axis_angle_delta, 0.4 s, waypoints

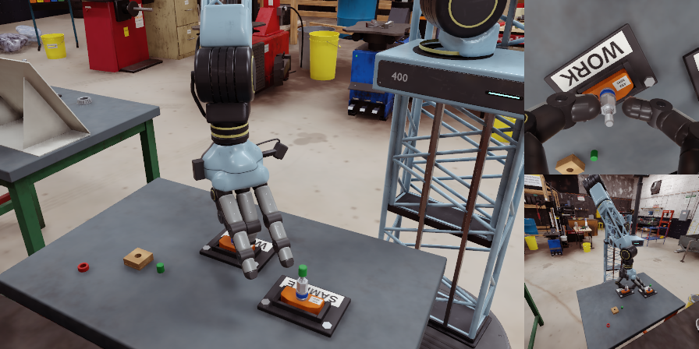R 607 -120 895, 3 5 -100, 38 92 6, 21, tips 0 -23 157, 30 124 157, 0 21 160, -30 124 157. Camera 1070 360 1353, -66 -60 -46, -66 75 -2

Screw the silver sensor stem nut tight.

position: -0.2 -0.1 0.0; rotation: 0.00 0.00 1.00 40.0; gripper: 2.0; thumb: 0.0 0.1 0.0; index: 0.0 0.0 0.0; middle: 0.0 -0.1 0.0; ring: 0.0 0.0 0.0
